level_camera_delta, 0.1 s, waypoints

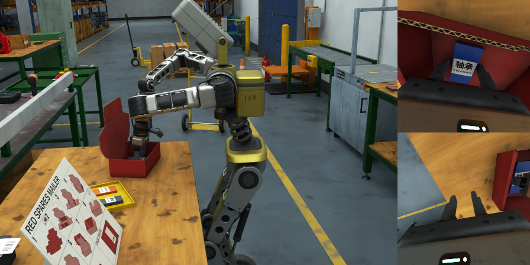R -262 598 1954, 0 100 0, -6 0 -100, 34. L -293 696 1770, -14 99 3, -18 0 -98, 66. Base. Camera 1514, -1 31 95, 100 3 0

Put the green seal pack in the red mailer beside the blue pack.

R500500500500500500500 L500498500500499500500 B500500500
